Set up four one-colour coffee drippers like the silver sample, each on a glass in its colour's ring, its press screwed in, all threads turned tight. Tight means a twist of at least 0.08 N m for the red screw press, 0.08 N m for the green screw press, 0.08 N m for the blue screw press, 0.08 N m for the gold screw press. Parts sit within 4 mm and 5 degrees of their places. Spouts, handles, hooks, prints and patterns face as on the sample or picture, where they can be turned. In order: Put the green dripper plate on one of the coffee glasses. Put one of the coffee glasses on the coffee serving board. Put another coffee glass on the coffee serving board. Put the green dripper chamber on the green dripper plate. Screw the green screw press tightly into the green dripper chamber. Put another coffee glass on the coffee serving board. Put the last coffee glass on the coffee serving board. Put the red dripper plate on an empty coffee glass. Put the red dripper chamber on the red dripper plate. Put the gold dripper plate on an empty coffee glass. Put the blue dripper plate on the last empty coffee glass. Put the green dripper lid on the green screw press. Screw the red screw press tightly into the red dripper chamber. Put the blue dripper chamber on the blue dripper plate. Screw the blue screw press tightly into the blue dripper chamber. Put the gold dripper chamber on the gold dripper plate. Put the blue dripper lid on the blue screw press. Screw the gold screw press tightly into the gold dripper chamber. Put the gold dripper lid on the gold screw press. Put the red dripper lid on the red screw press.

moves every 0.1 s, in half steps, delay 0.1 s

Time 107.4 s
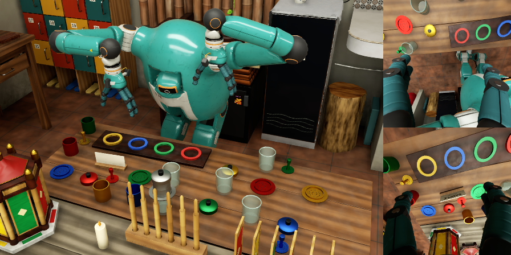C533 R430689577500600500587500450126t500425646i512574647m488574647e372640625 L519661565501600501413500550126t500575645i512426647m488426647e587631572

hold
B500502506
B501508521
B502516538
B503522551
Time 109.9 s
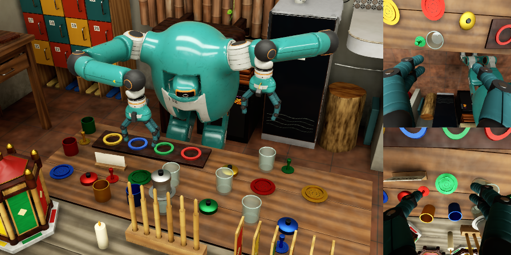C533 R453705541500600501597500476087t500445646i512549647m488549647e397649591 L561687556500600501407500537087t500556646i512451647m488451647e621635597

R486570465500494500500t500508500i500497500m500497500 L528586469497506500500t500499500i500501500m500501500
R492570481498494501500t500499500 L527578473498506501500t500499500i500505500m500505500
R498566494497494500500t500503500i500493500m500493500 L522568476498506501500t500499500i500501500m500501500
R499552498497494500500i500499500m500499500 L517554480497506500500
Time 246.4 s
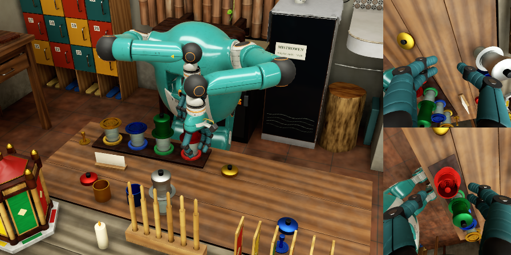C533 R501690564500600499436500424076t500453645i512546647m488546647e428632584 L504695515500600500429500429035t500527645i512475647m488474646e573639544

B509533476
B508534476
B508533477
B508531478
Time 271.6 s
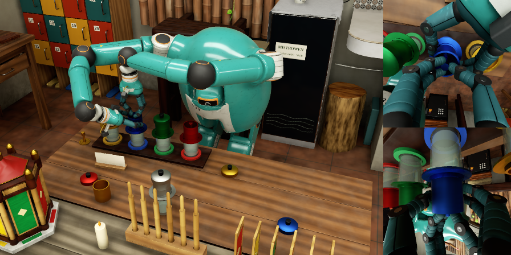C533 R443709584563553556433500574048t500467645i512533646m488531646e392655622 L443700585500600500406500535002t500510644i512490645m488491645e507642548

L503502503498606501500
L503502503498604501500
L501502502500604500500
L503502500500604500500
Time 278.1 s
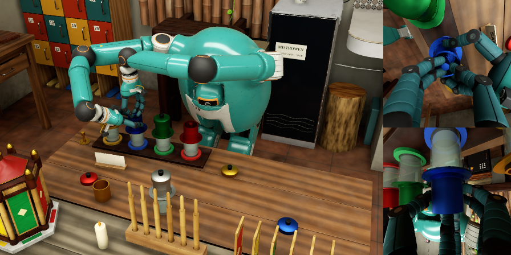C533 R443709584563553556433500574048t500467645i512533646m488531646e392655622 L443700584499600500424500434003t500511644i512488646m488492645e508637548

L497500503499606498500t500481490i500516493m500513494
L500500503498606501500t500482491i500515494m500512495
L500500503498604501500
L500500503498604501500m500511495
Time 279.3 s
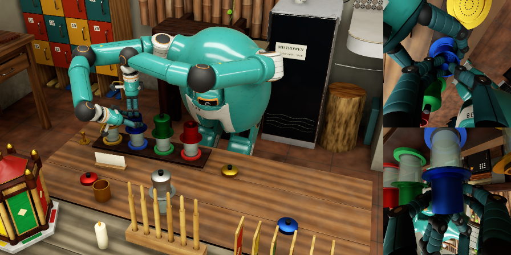C533 R442709584563553556433500574048t500468645i512533646m488531646e392655622 L444700586499600500507500600002t500510644i512488646m488493645e507645547

L502500499499604498500t500479489i500520491m500514494
L502500499500604500500t500477486i500522489m500516492
L502500499500606500500t500476486i500523489
L502500499498606501500t500475485m500517491
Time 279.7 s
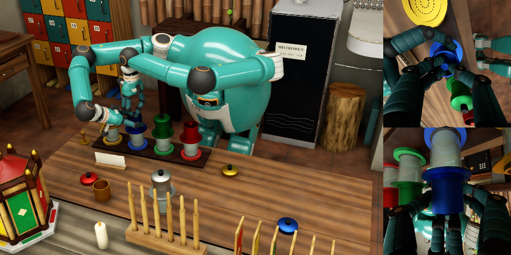C533 R442709584563553556433500574048t500468645i512533646m488531646e392655622 L444700585500600500575500566002t500510644i512488646m488493645e507646547

L502500499498604501500m500517492
L500500497500604500500
L499500498500606500500
L499500498499598498500
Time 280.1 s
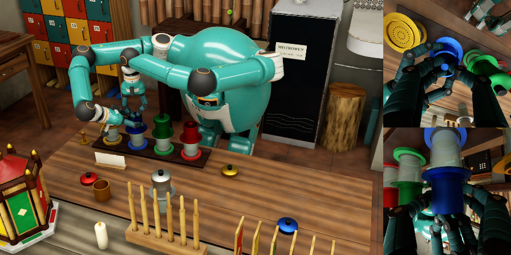C533 R442709584563553556433500574048t500468645i512533646m488531646e392655622 L444700585499600500600501493001t500509644i512488646m488494645e508648546

L500500500499562498500t500478488i500521490m500514494
L498500501500522500500t500475485i500523488m500516492
hold
hold
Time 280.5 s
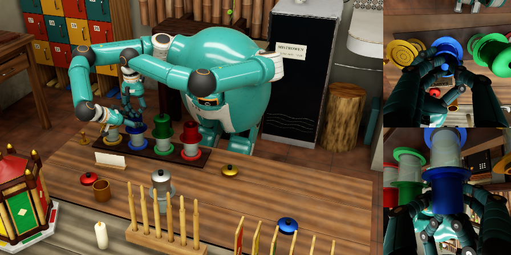C533 R442709584563553557433500574048t500468645i512533646m488531646e392655622 L444700584500600500590500457001t500510644i512489646m488494645e508648546

L501496502t500481490i500518492m500512494
L501494502t500493497i500506498m500504498
L500490500t500501500i500499500m500499500
L500486500500498500500t500502500i500498500m500498500
L500488503500484500500t500503500i500497500m500497500
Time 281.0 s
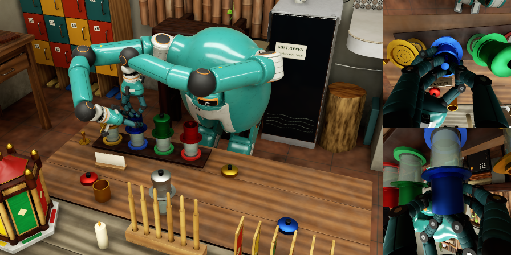C533 R443709584563553556433500574048t500467645i512533646m488531646e392655622 L444699584500600500591500458005t500512645i512486647m488492646e508648546

L500494503500466500500t500503499i500497499m500497499
L501500502500436500500i500498499
L501502502502408499500i500500499m500498500
L500502503502396499500i500501500
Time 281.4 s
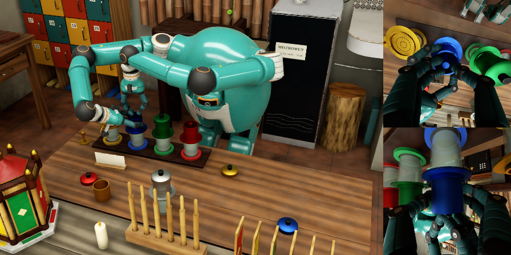C533 R443709584563553556433500574048t500467645i512533646m488531646e392655622 L444698585499600500600501492011t500515644i512484646m488489645e508647546

L500500503500394500500
L500500503500394500500
L497500503501396502500
L497500503501396502500
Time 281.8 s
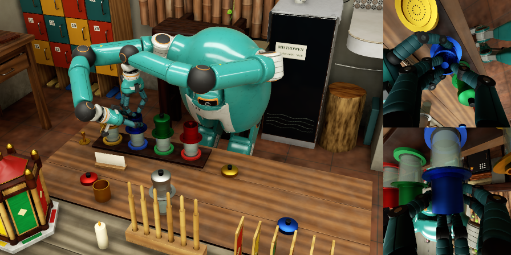C533 R443709584563553556433500574048t500467645i512533646m488531646e392655622 L444698585500600500576500566012t500515644i512485646m488487646e507645547

L498500501503394500500
L497502500502394499500m500501499
L494500499502394499500e499484506
L496500501500394500500m500501500
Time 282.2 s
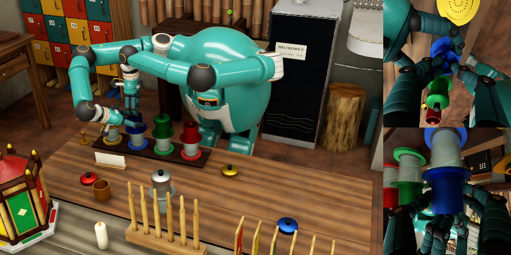C533 R443709584563553557433500574048t500467645i512533646m488531646e392655622 L443698586500600500507500600012t500515644i512485646m488488645e507644547

L497500500500394500500
L497500500501394502500
L496500498501394502500m500501500
L497500497502394499500
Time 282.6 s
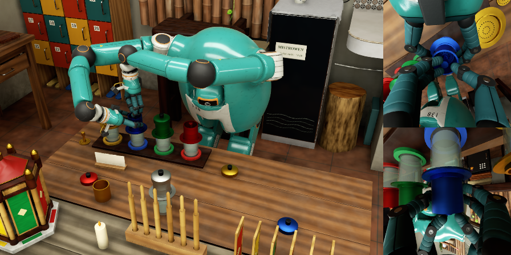C533 R443709584563553556433500574048t500467645i512533646m488531646e392655622 L443698586499600500433500574012t500515644i512485646m488488646e507641548

L497500497502394499500
L497500497500396500500
L499500496500396500500
L500500497501394502500
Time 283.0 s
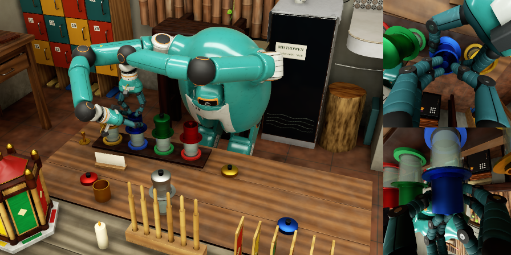C533 R443709584563553556433500574048t500467645i512533646m488531646e392655622 L442698585500600500400500505011t500515644i512485646m488488646e507639549

L500500497501394502500m500498500
L502500496502394499500m500497500
L503500497502394499500i500499500
L503500497500394500500t500501501m500497501
